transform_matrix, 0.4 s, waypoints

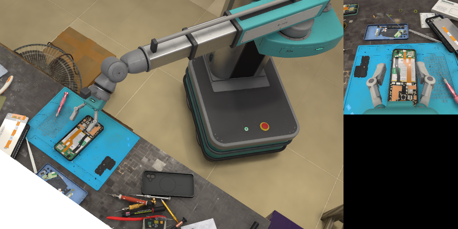R 379 -847 96, 59 -60 -54, -71 -70 0, 51. Camera 982 -867 1227, -45 23 -86, 21 97 15
matrix: 0.385 -0.710 0.590 0.379 -0.386 -0.704 -0.596 -0.847 0.839 0.002 -0.545 0.096; gripper: 0.051

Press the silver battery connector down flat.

matrix: 0.375 -0.710 0.596 0.379 -0.376 -0.704 -0.602 -0.847 0.847 0.001 -0.531 0.043
